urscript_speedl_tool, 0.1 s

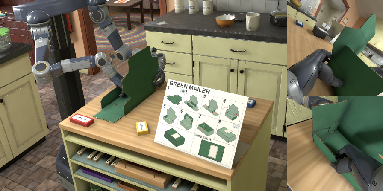R -201 865 1721, -16 96 25, 95 21 -22, 0, tips 18 41 123, 21 54 124, 3 50 123, -11 45 119, -27 53 109. L -43 824 1761, -70 25 -67, -67 10 74, 84, tips 11 2 124, 20 -97 127, 4 -96 125, -12 -93 122, -28 -95 107. Base. Camera 885, -4 46 89, 100 9 0

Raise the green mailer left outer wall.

speedl(in_tool([0.000, 0.000, 0.000, 0.00, 0.00, 0.00]), a=5) # right
rq_move(255) # right
set_thumb([0.000, 0.000, 0.000]) # right
set_index([0.000, 0.000, 0.000]) # right
set_middle([0.000, 0.000, 0.000]) # right
set_ring([0.000, 0.000, 0.000]) # right
set_little([0.000, 0.000, 0.000]) # right
speedl(in_tool([0.000, 0.000, 0.000, 0.00, 0.00, 0.00]), a=5) # left
rq_move(31) # left
set_thumb([0.000, 0.000, 0.000]) # left
set_index([0.000, 0.000, 0.000]) # left
set_middle([0.000, 0.000, 0.000]) # left
set_ring([0.000, 0.000, 0.000]) # left
set_little([0.000, 0.000, 0.000]) # left
set_base([0.000, 0.000, 0.00])
